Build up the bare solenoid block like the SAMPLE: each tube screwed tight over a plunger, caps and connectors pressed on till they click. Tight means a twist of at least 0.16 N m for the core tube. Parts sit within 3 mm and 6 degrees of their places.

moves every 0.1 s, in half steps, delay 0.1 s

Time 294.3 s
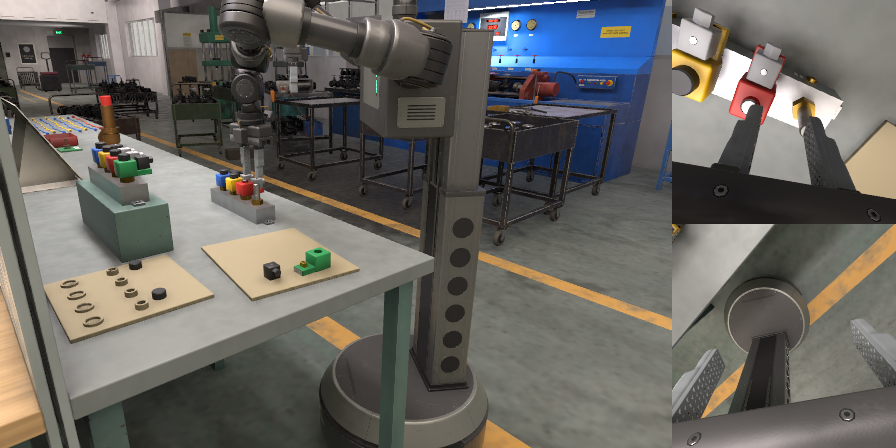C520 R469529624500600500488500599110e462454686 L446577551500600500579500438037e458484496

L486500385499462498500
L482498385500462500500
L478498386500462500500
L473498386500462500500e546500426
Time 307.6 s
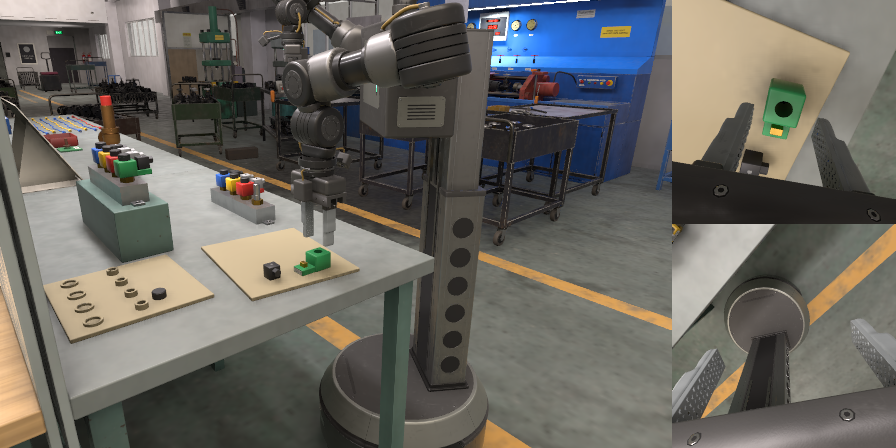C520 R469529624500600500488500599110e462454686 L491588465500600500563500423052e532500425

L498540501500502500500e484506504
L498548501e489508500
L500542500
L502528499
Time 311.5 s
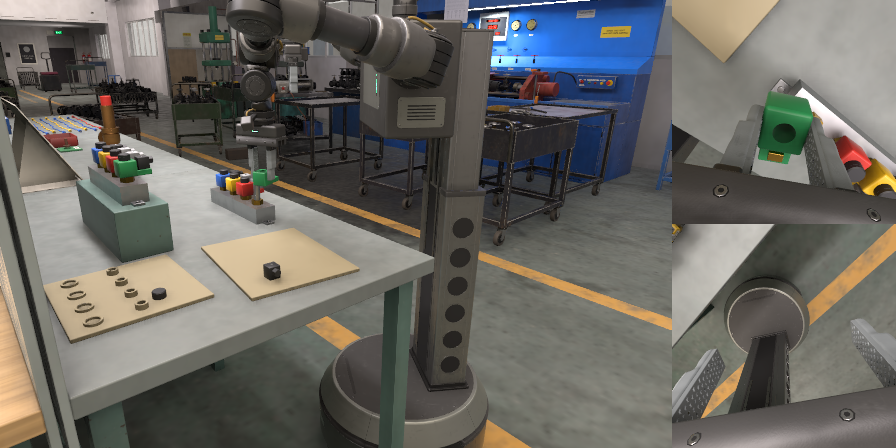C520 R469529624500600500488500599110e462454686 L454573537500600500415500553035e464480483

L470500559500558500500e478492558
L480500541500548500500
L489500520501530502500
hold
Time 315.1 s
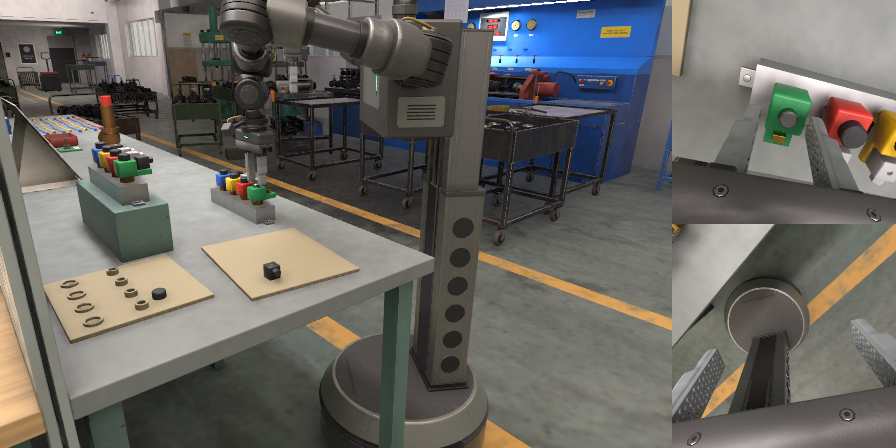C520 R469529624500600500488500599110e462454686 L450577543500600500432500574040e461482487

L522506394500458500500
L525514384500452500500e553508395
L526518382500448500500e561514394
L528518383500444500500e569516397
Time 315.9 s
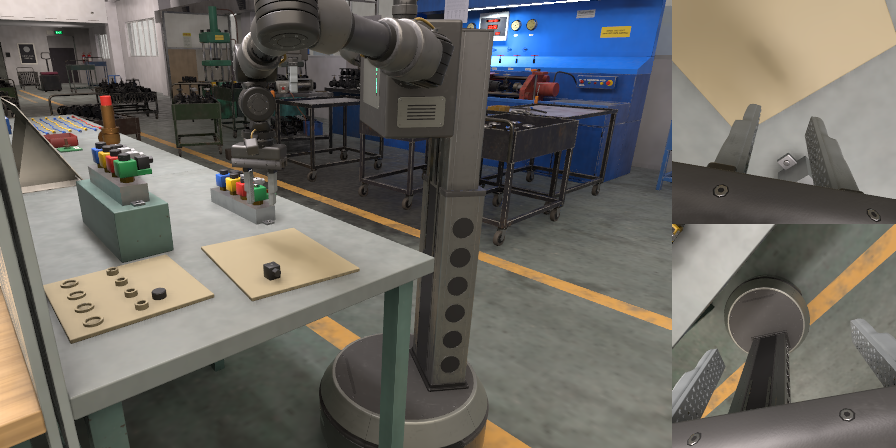C520 R469529624500600500488500599110e462454686 L460582500500600500401500514040e486488448

L526518382500440500500
L525518384500444500500
L525518384498446501500
L525518386497448499500
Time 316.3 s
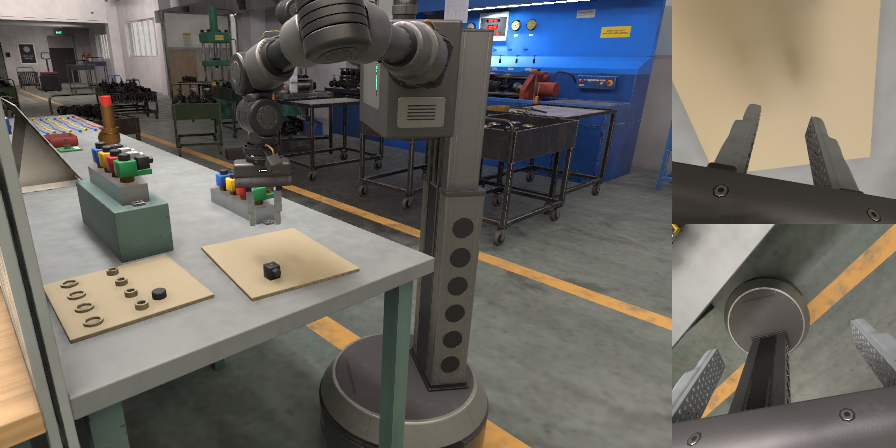C520 R469529624500600500488500599110e462454686 L464585480500600501402500478040e501492438

L526518393498452501500e580518463
L520514410500458500500e561512475
L514508438500464500500
L506504465498474501500
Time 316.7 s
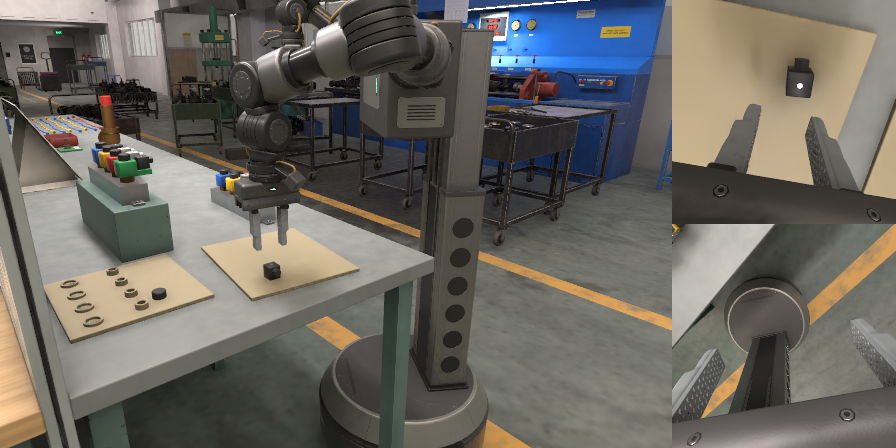C520 R469528624500600500488500599110e462454686 L469589457500600501416501445040e518497429

L503502486
L499500496498496501500
hold
hold
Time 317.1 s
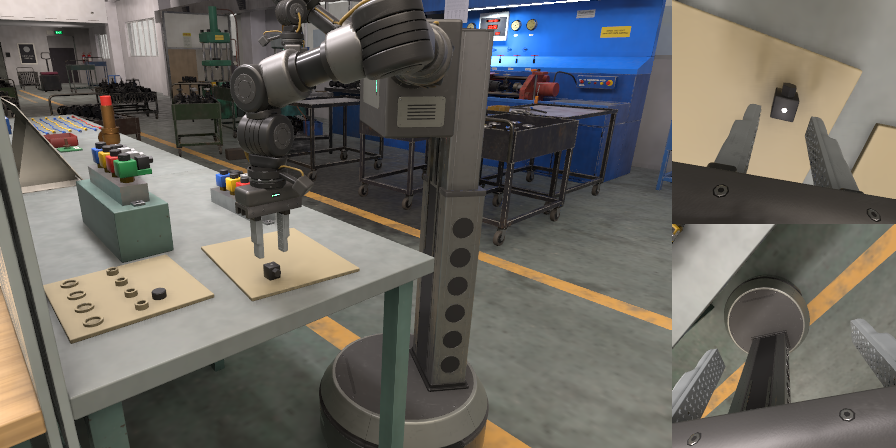C520 R469529624500600500488500599110e462454686 L469590454500600500421500438040e519497429

L500510500500502500500
L500524500
L500540500
L500546500
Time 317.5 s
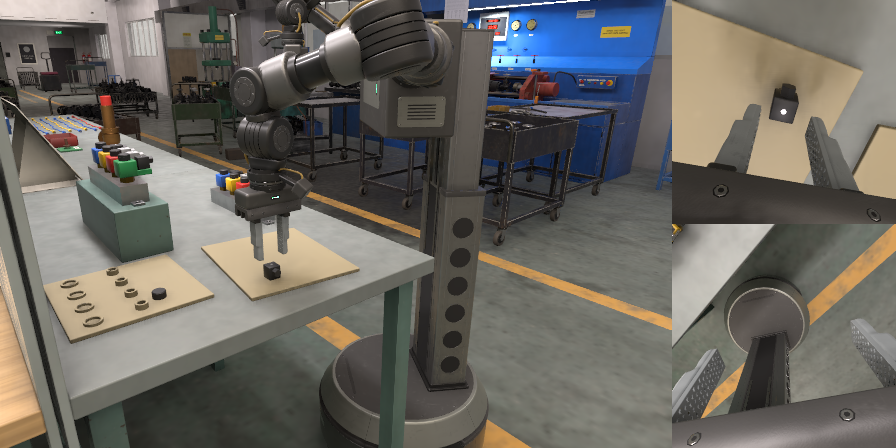C520 R469529624500600500488500599110e462454686 L469592454500600500421500439040e518498429

L500538500
L500526500
L501512502
hold
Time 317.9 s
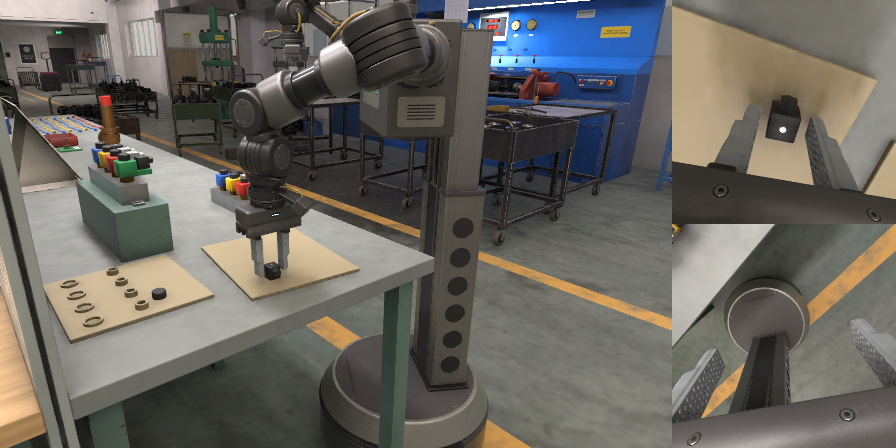C520 R469529624500600500488500599110e462454686 L469599454500600500421500439040e516501429

hold
L500500500500500500460
hold
hold
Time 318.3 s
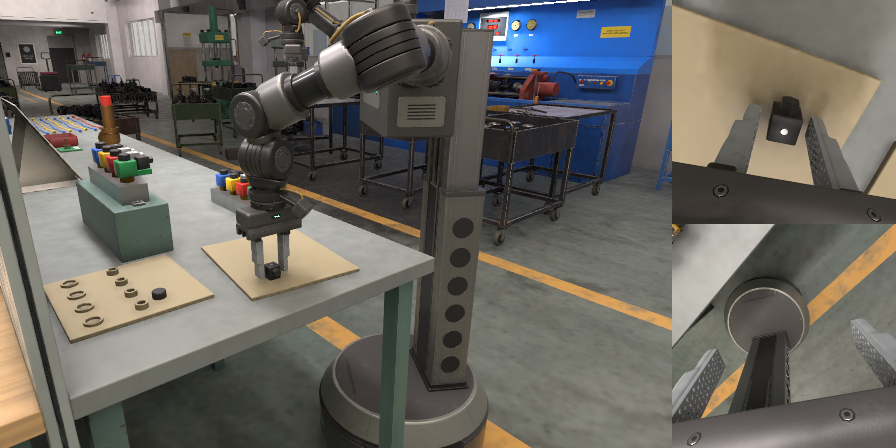C520 R469529624500600500488500599110e462454686 L469600454500600500421500439037e516501429

hold
hold
hold
L500486500
L500472504
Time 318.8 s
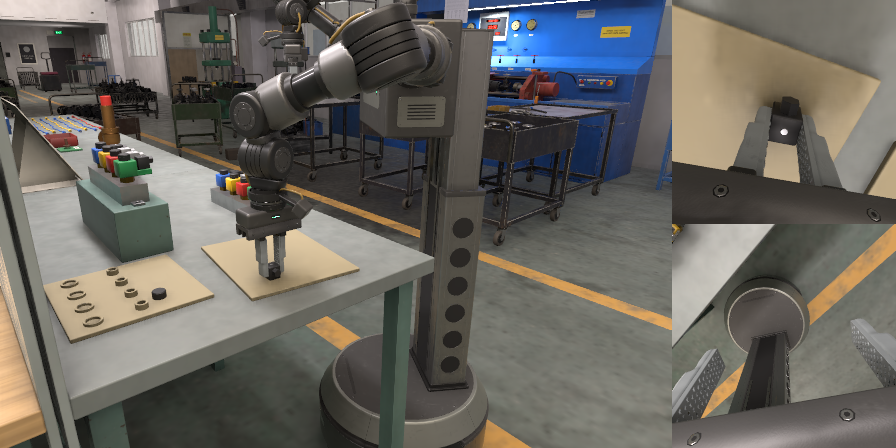C520 R469529624500600500488500599110e462454686 L469600454500600500421500439023e516501429

L496464523500490500500
L494464545500478500500
L489468575500466500500
L486472598500460500500
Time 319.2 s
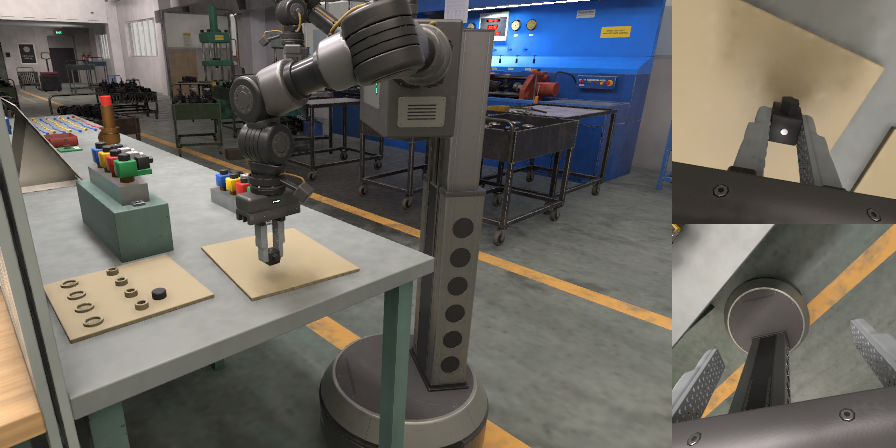C520 R469529624500600500488500599110e462454686 L468592462500600500430500429023e514498431

L483474613500456500500
L484474616502454499500
L486474616502450499500e413474552
L486474616502446499500
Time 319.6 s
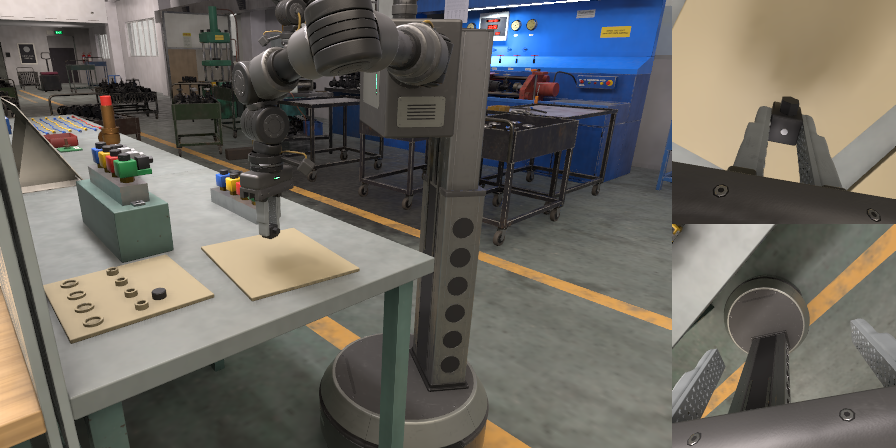C520 R469529624500600500488500599110e462454686 L465587484500600500454500411023e498495439

L484474616500442500500
L484474616500442500500
L484474616502442499500e415464590
L484474616502442499500e420454601
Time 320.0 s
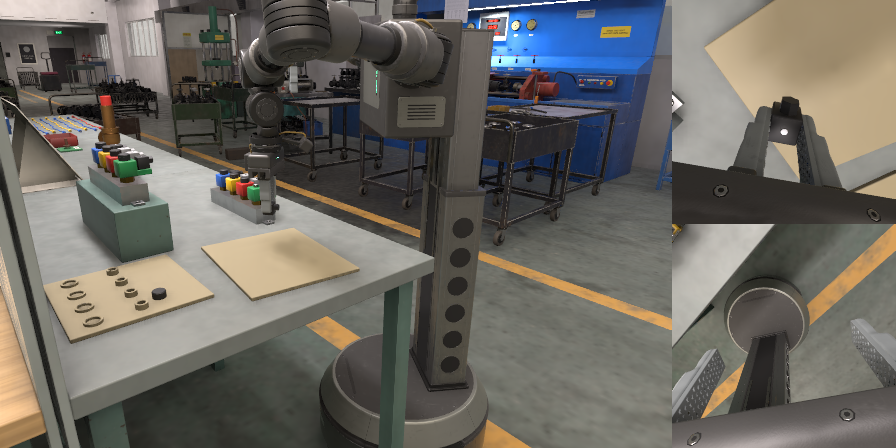C520 R469529624500600500488500599110e462454686 L463583504500600500487499401023e484491450

L484474616500442500500e425456603
L484474616500444500500e432470605
L485474614500448500500e442480603
L485476614502450499500e451484604
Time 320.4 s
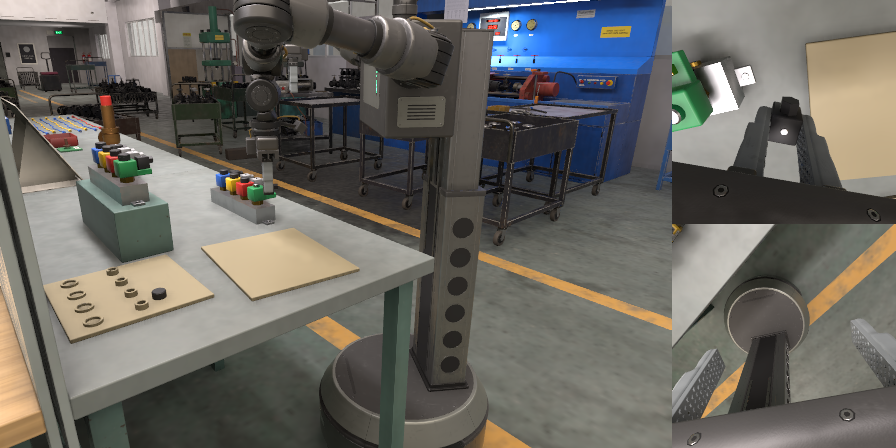C520 R469529624500600500488500599110e462454686 L459578527500600500525500403023e469484470

L486482609502452499500e459488601
L486490600500456500500
L489498575500464500500
L494504550501470502500
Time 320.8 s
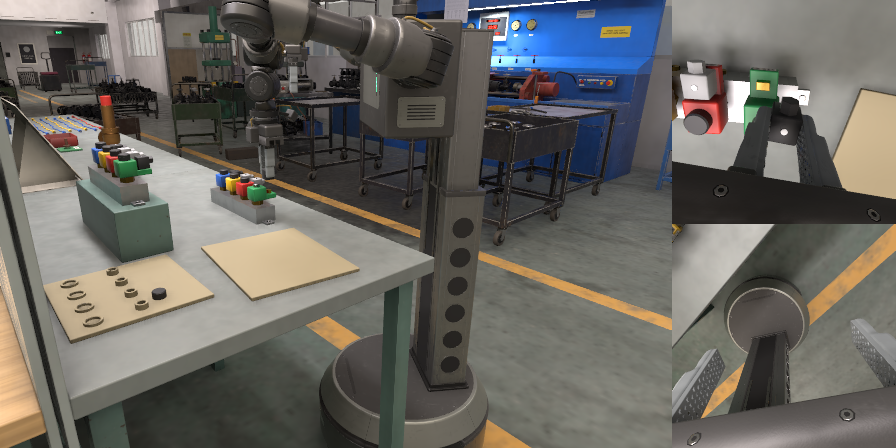C520 R469529624500600500488500599110e462454686 L457575547500600499553499415023e460481490

L498504522503482501500
hold
L499500498500498500500
hold
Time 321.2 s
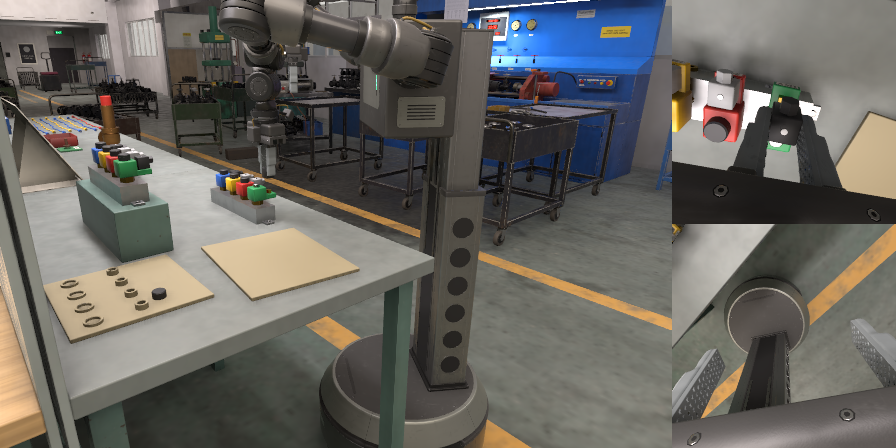C520 R469529624500600500488500599110e462454686 L456575552500600500562500422023e458482496

hold
L500516500
L499532498
L501540497500498500500
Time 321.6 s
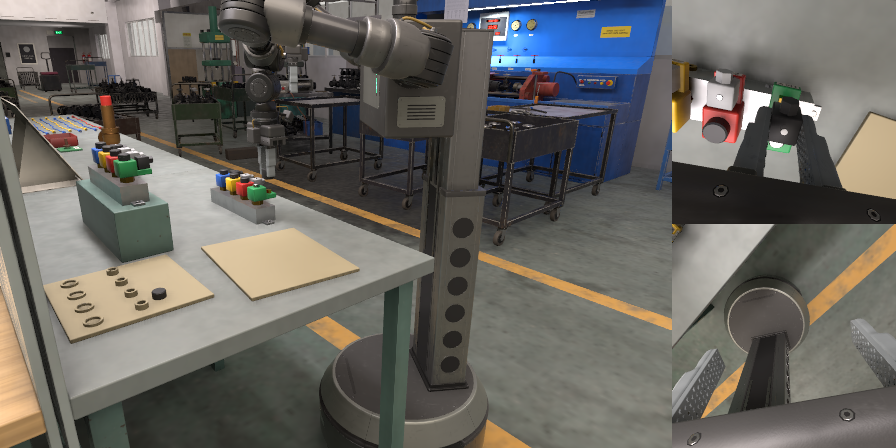C520 R469529624500600500488500599110e462454686 L456578552500600500562500422023e458484496

L499534498
L500526500
L500520500
L500516500
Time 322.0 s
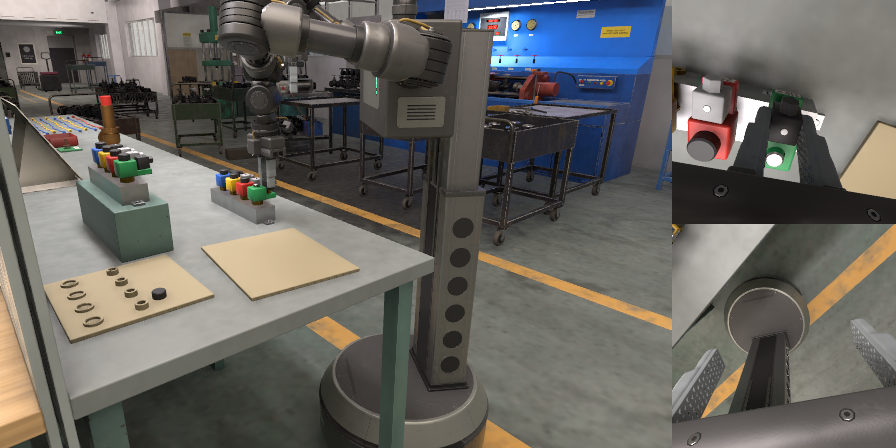C520 R469529624500600500488500599110e462454686 L456584552500600500563500422023e457488497

L499516498
L499518498
L499520498
hold
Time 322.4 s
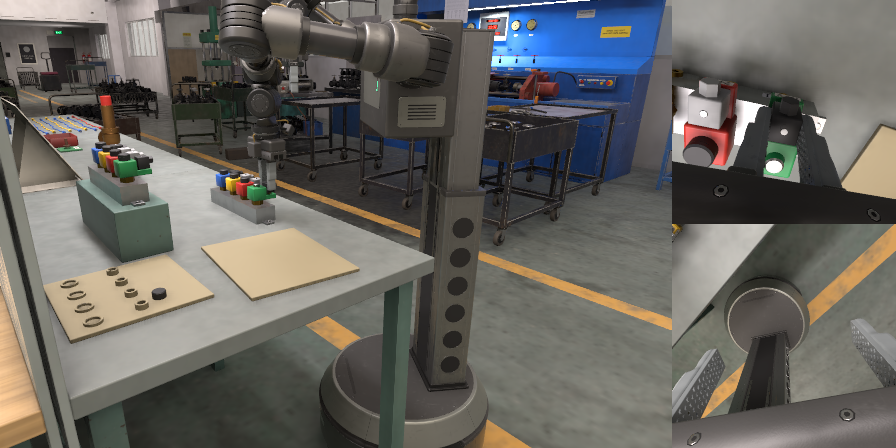C520 R469529624500600500488500599110e462454686 L456586552500600500563500422023e456491497

hold
L500504500
L500498500
hold
hold
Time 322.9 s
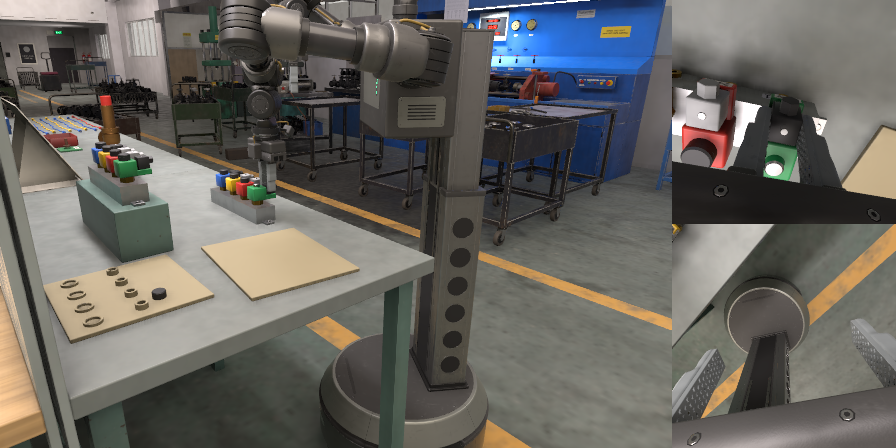C520 R469529624500600500488500599110e462454686 L456586552500600500563500422023e456491497

L502498499
hold
hold
hold
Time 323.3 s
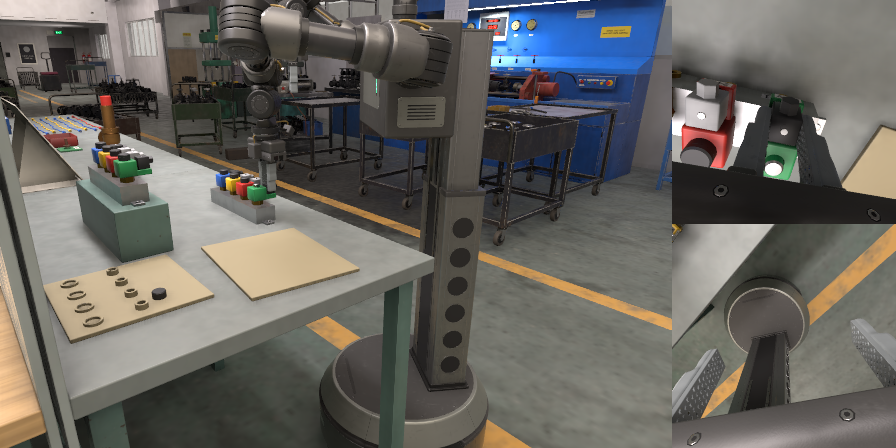C520 R469529624500600500488500599110e462454686 L456586552500600500563500422023e456491497

L500498500500500500511
hold
hold
hold
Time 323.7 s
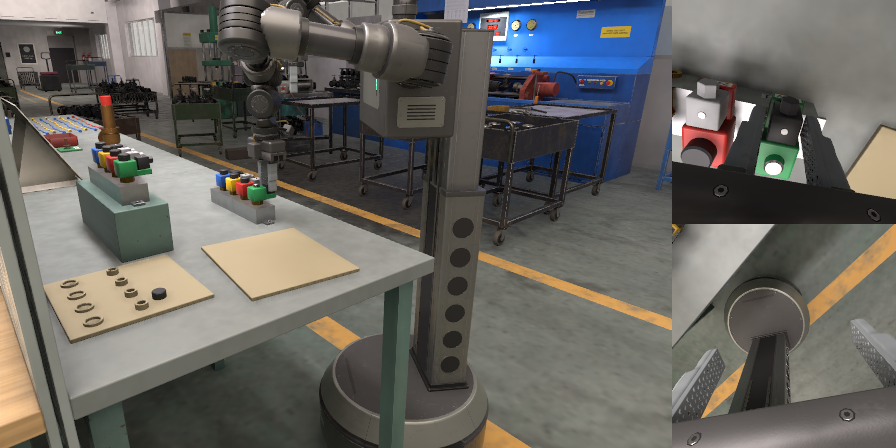C520 R469529624500600500488500599110e462454686 L456585552500600500563500422034e456490497

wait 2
L500498500
L500486500
L499472498500500500506
L498460490500492500500e510464487
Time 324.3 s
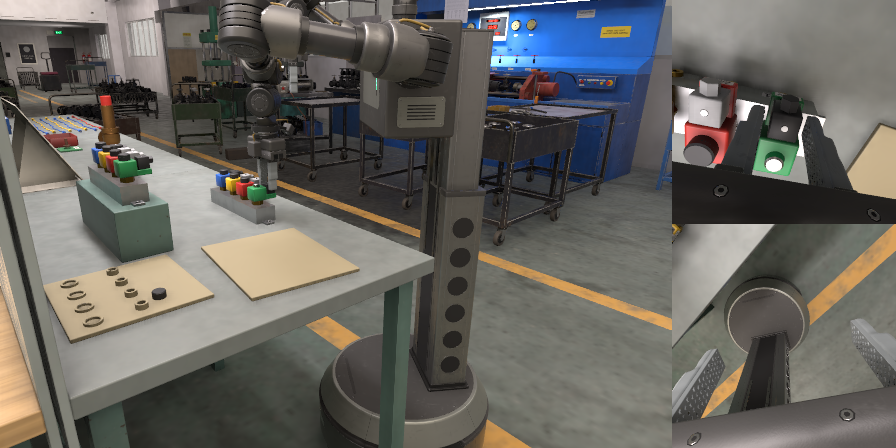C520 R469529624500600500488500599110e462454686 L456583551500600500563500422034e457488497

L495458476500482500500e515462472
L486468450500474500500e521472446
L477486421500468500500e528492424
L470502398500464500500e535504404
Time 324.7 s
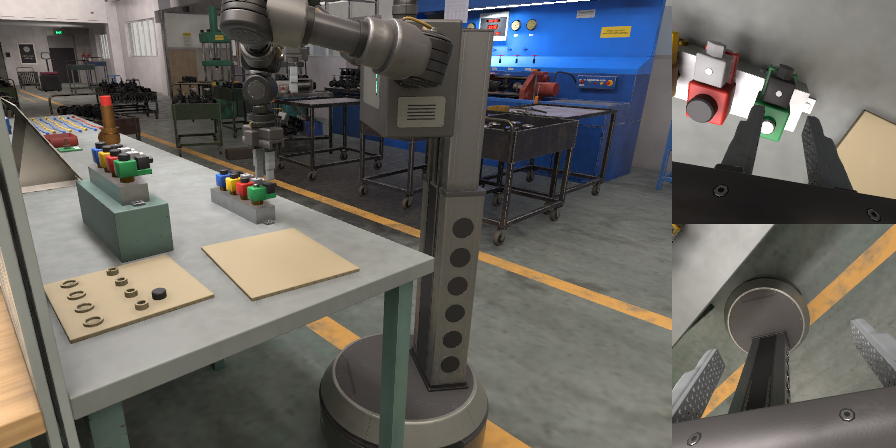C520 R469529624500600500488500599110e462454686 L454577545500600500572500431040e459483492

L467508386500464500500e540510406
L468512382500464500500e546514404
L468514383500464500500e547512414
L468516383500466500500
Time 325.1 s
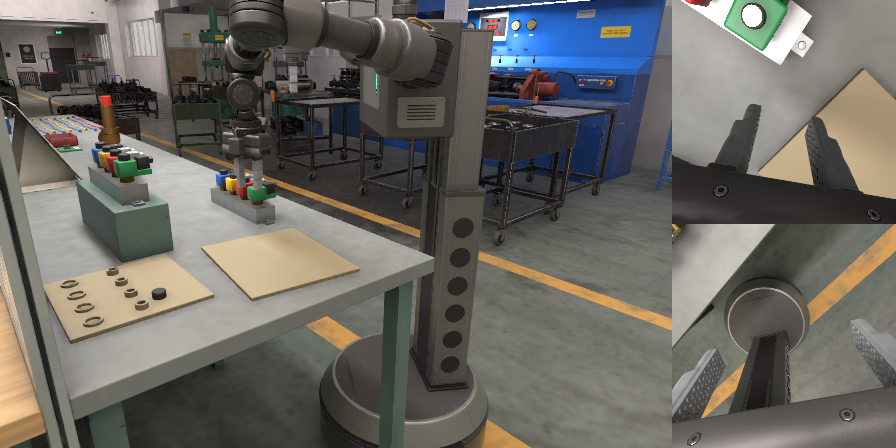C520 R469529624500600500488500599110e462454686 L448578523500600500587500451040e467485473

L468516383500466500500
L468516383500464500500
L468518383498464501500
L466516384498464501500
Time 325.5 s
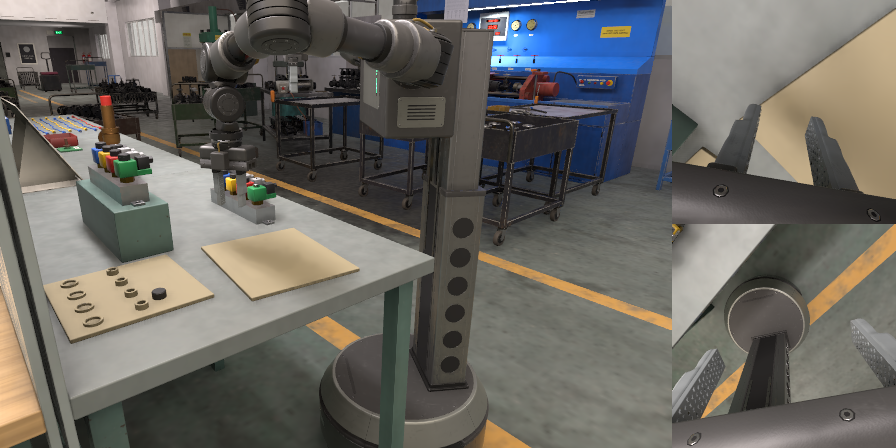C520 R469529624500600500488500599110e462454686 L441582500500600501596500473040e476488459

L466516384498466501500
L466514384500466500500e527508472
L468516383500464500500
L466514384498464501500
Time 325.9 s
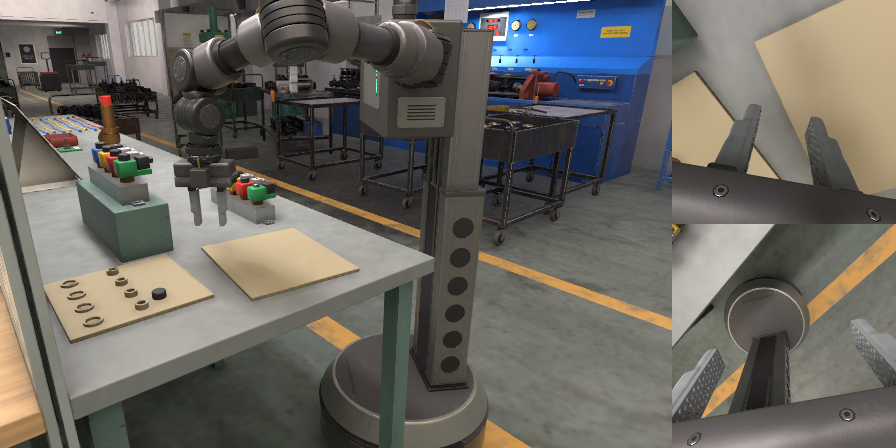C520 R469529624500600500488500599110e462454686 L435585477501600501600499496040e483492451

L466516384498464501500
L466516384498464501500
L467516386498464501500
L469516390498466501500
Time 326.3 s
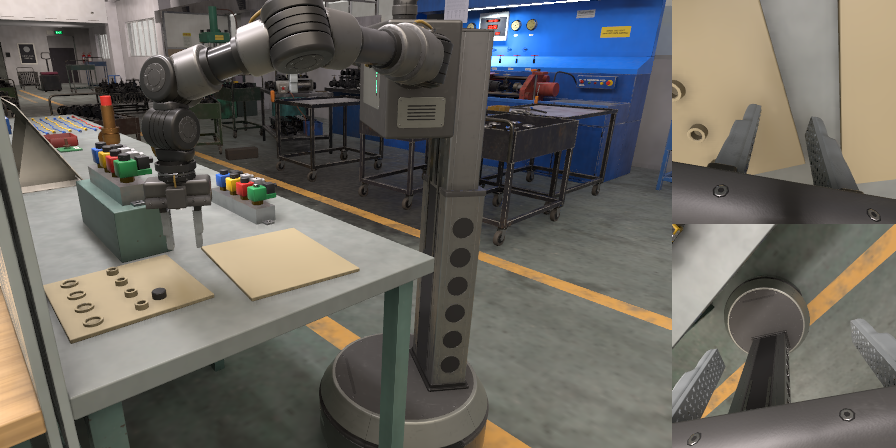C520 R469529624500600500488500599110e462454686 L427588452501600500597499524040e484496449

L471514402498466501500
L476510425498464501500
L483506453499466503500
L491504478498478501500
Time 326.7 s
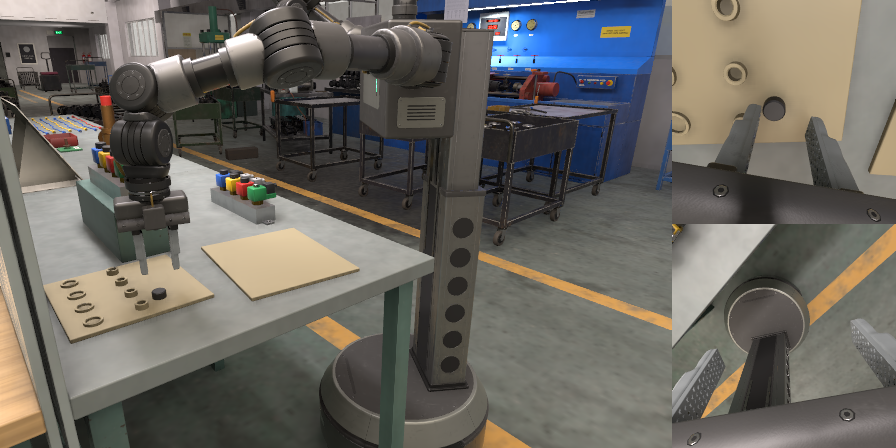C520 R469529624500600500488500599110e462454686 L423591436500600500589500546040e479502454

hold
hold
hold
L500510500
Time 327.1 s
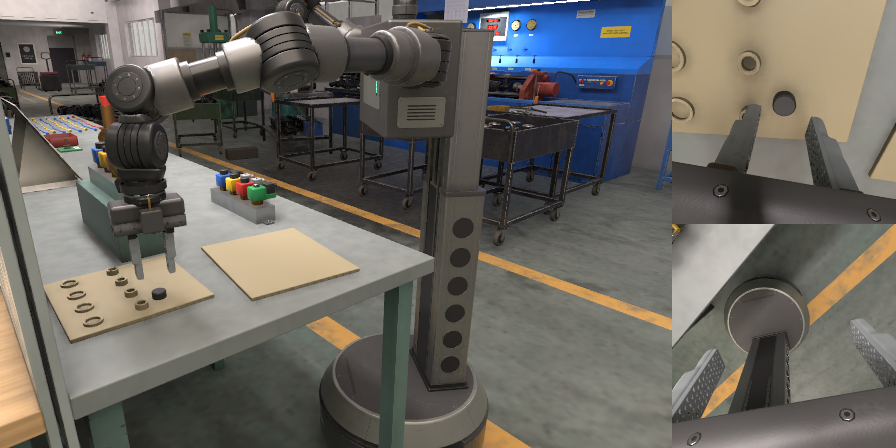C520 R469529624500600500488500599110e462454686 L423591435500600500587500550040e478502455

L500524500
L502540499
L500546500
L500538500
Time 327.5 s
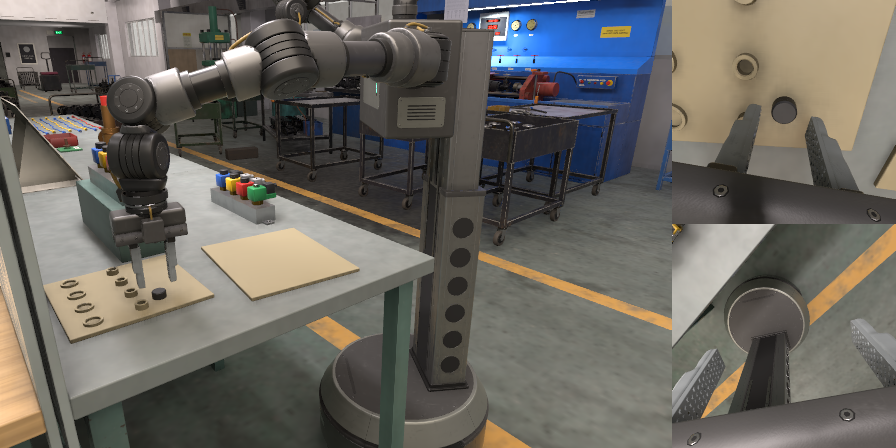C520 R469529624500600500488500599110e462454686 L423596435500600500587500549040e477505455

L501526502
L500510500
L500504500
hold
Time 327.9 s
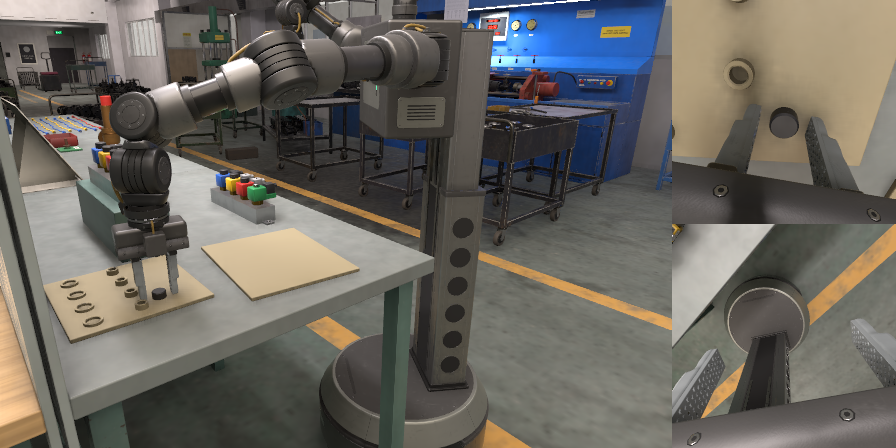C520 R469529624500600500488500599110e462454686 L423601435500600500587500549040e477509456

L500500500500500500460
hold
hold
hold
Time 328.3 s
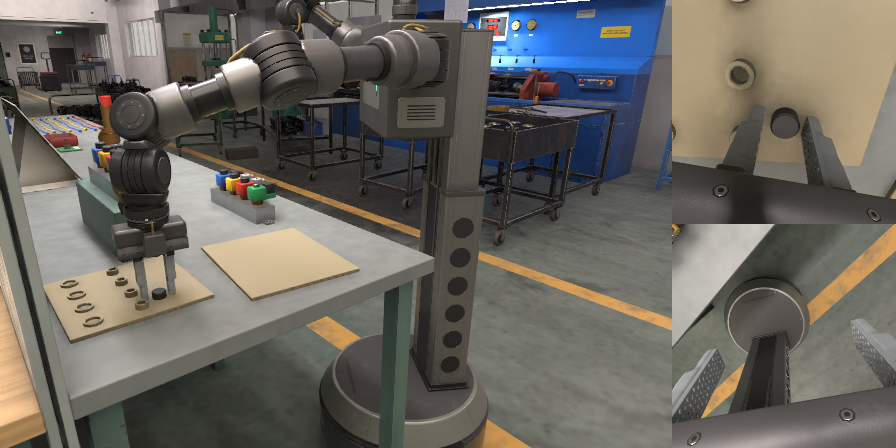C520 R469529624500600500488500599110e462454686 L422601435500600500587500549026e477509456

hold
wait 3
L501486502
L502472506500504500500
L505462524500514500500e516462481
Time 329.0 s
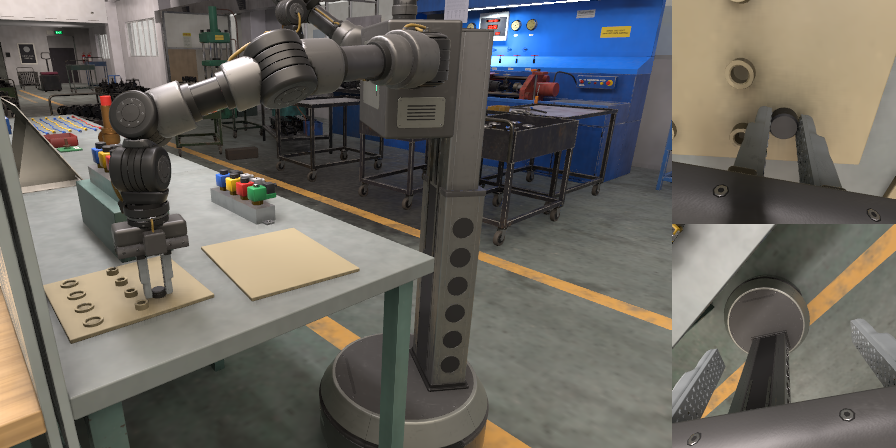C520 R469529624500600500488500599110e462454686 L423599435500600500587500549023e477509456

L512464547500526500500e524452475
L521470578502532499500
L525474600502534499500
L527478614502534499500
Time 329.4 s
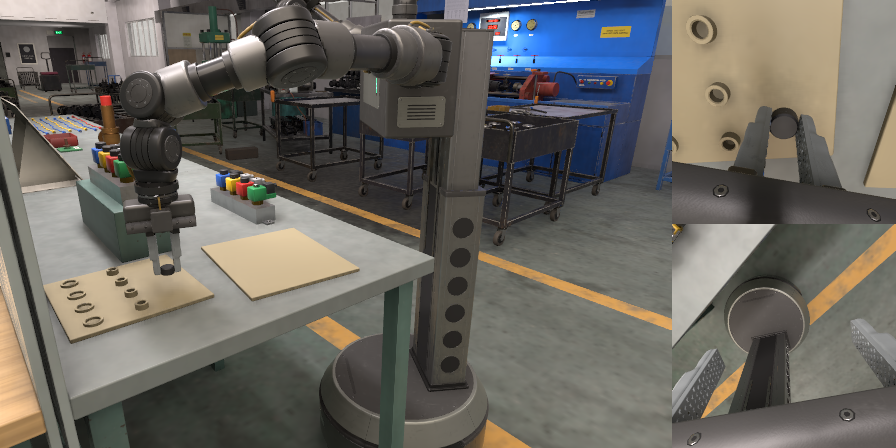C520 R469529624500600500488500599110e462454686 L426592448500600500595500531023e482499450

L528478618500534500500
L529478620500534500500
L528478618502534499500e490478513
L528478618502534499500e482478520
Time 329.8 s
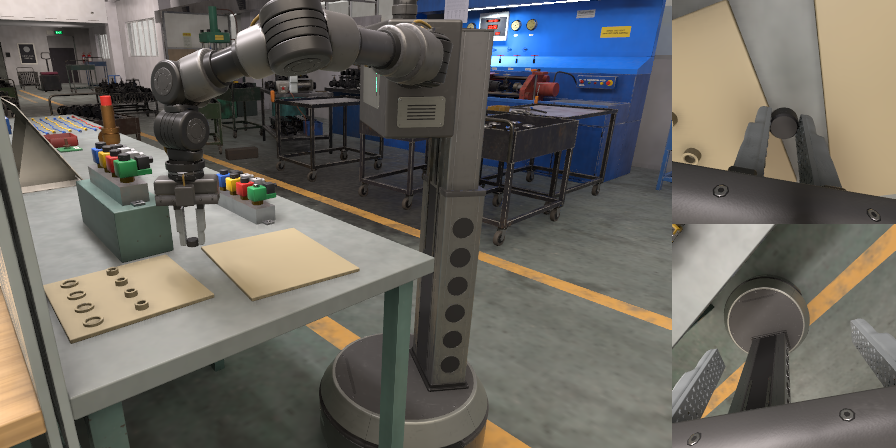C520 R469529624500600500488500599110e462454686 L431589469499600499599501511023e484496449

L528478618501534497500e473478530
L528478618501534497500
L526478619502534499500
L527478621500534500500
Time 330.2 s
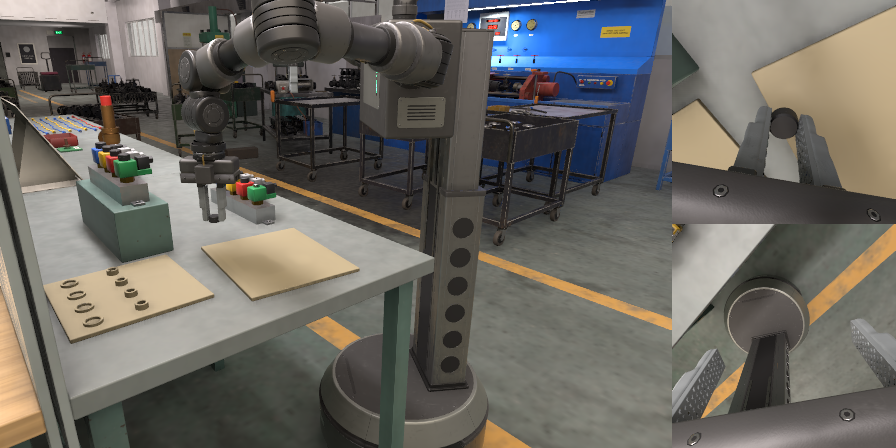C520 R469529624500600500488500599110e462454686 L436584491500600500599500488023e480492454

L529478620500534500500
L530478617501532497500e456476563
L528478618502532499500
L528478618502534499500e456464584
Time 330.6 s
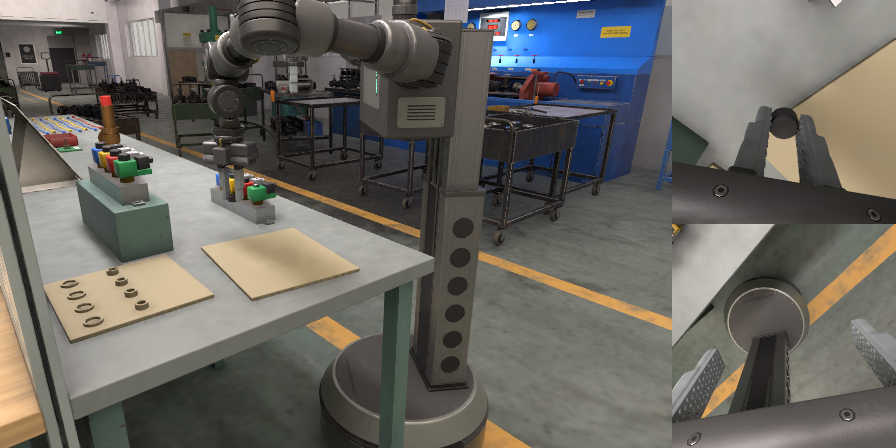C520 R469529624500600500488500599110e462454686 L443580517500600500593500464023e469487468

L527480616500534500500e459462590
L528482612500534500500e463466595
L525486604500534500500e468480586
L519490579502534499500e479488565
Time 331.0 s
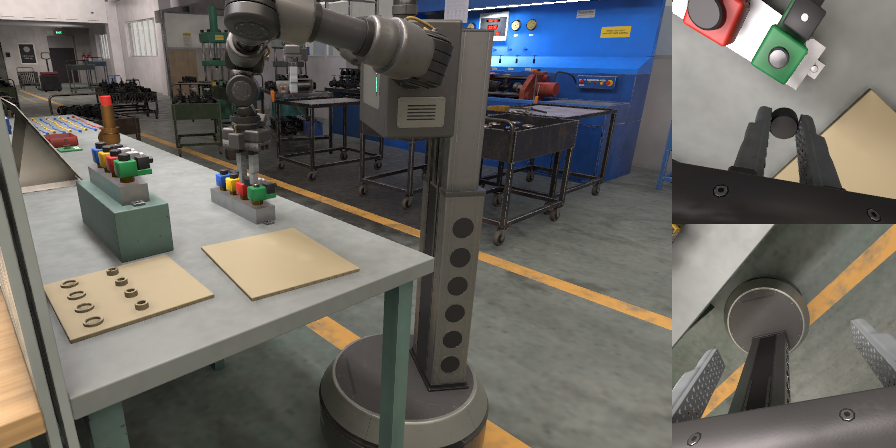C520 R469529624500600500488500599110e462454686 L448576540500600500582500443023e462481486

L512494551502532499500
L506498521502520499500
hold
hold
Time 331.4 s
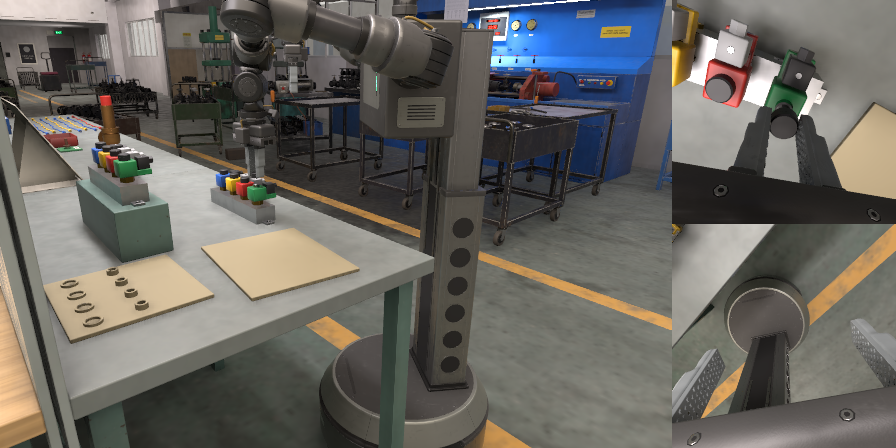C520 R469529624500600500488500599110e462454686 L450575546500600500573500431023e460480492

L500500500
hold
hold
L500512500
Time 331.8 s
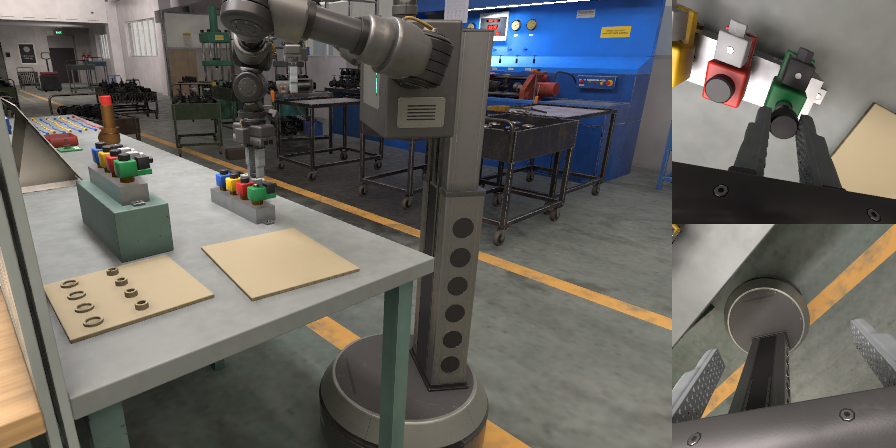C520 R469529624500600500488500599110e462454686 L450575546500600500573500431023e460480492

L498522501
L499524503
L499518503
L500516500
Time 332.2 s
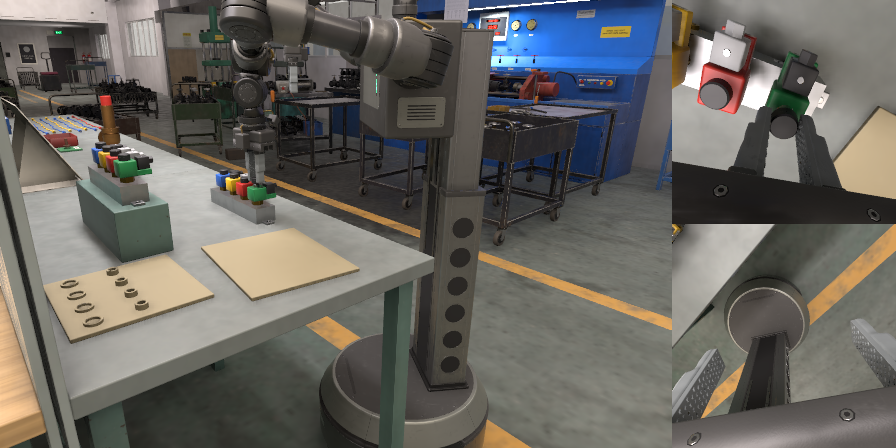C520 R469529624500600500488500599110e462454686 L449579547500600500573500431023e459483493

L500516500
L502516499
L500518500
L500512500
